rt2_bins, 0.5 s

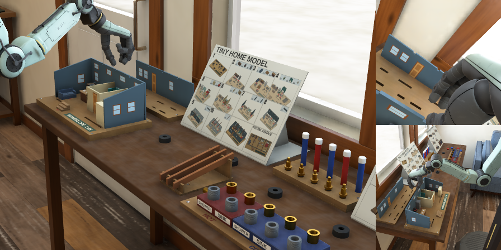R 233 599 170, 4 9 -99, 51 85 10, 17, tips 19 38 149, 31 74 150, 8 75 150, -13 49 79. Base. Camera 1340 -1194 721, -39 85 -36, 91 42 2

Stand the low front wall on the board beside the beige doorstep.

0 164 192 119 130 126 132 215 128 128 128 128 128 128 128 128 128 128 128 128 128 128 128
